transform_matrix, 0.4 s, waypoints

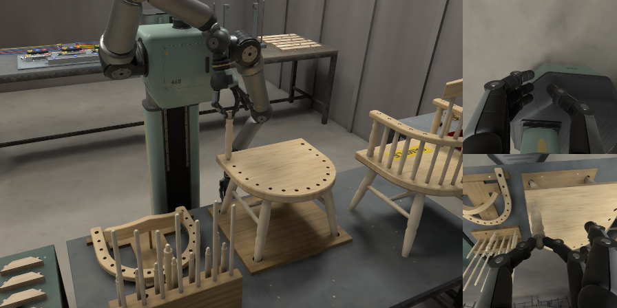R 300 74 1032, 25 8 -97, -2 100 8, 8, tips 0 -14 145, 23 78 145, 0 11 147, -23 77 145. L -140 296 322, 0 -2 -100, 100 1 0, 20, tips 0 20 145, 23 -18 146, 0 -18 146, -23 -18 146. Base. Camera 1429 -475 1566, -78 39 -48, 43 90 3
right matrix: -0.969 -0.018 0.247 0.300 0.003 0.996 0.085 0.074 -0.248 0.083 -0.965 1.032; gripper: 0.008; thumb: 0.000 -0.014 0.145; index: 0.023 0.078 0.145; middle: 0.000 0.011 0.147; ring: -0.023 0.077 0.145
left matrix: -0.013 1.000 0.003 -0.140 1.000 0.013 -0.023 0.296 -0.024 0.002 -1.000 0.322; gripper: 0.020; thumb: 0.000 0.020 0.145; index: 0.023 -0.018 0.146; middle: 0.000 -0.018 0.146; ring: -0.023 -0.018 0.146
base: 0.000 0.000 0.000

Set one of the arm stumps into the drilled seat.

right matrix: -0.968 -0.012 0.252 0.300 0.010 0.996 0.085 0.073 -0.252 0.085 -0.964 1.027; gripper: 0.000; thumb: 0.000 -0.005 0.141; middle: 0.000 -0.003 0.141; ring: -0.023 0.078 0.145
left matrix: -0.004 1.000 0.000 -0.140 1.000 0.004 -0.023 0.296 -0.023 0.000 -1.000 0.321; index: 0.023 -0.018 0.147; middle: 0.000 -0.018 0.147; ring: -0.023 -0.018 0.147
